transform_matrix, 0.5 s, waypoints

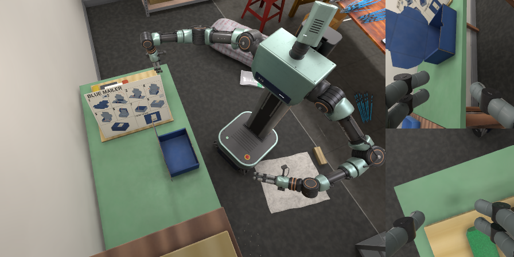R 370 -673 855, -16 14 -98, 63 78 1, 57, tips 0 -38 145, 12 36 147, -12 36 147. L 469 260 932, 43 -81 -41, -48 18 -86, 46, tips 0 32 145, 12 -31 146, -12 -31 147. Base. Camera 900 220 2038, -30 -31 -90, -74 67 2
right matrix: -0.762 0.627 -0.161 0.370 0.612 0.779 0.136 -0.673 0.211 0.005 -0.977 0.855; gripper: 0.057; thumb: 0.000 -0.038 0.145; index: 0.012 0.036 0.147; middle: -0.012 0.036 0.147
left matrix: -0.767 -0.479 0.427 0.469 -0.563 0.184 -0.806 0.260 0.308 -0.858 -0.411 0.932; gripper: 0.046; thumb: 0.000 0.032 0.145; index: 0.012 -0.031 0.146; middle: -0.012 -0.031 0.147
base: 0.000 0.000 0.000

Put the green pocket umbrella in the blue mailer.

right matrix: -0.762 0.627 -0.162 0.371 0.612 0.779 0.135 -0.673 0.211 0.004 -0.978 0.854; thumb: 0.000 -0.037 0.145; index: 0.012 0.037 0.147; middle: -0.012 0.037 0.147
left matrix: -0.767 -0.480 0.426 0.470 -0.563 0.183 -0.806 0.260 0.309 -0.858 -0.411 0.932; thumb: 0.000 0.031 0.145; middle: -0.012 -0.032 0.146
base: -0.038 -0.121 0.211
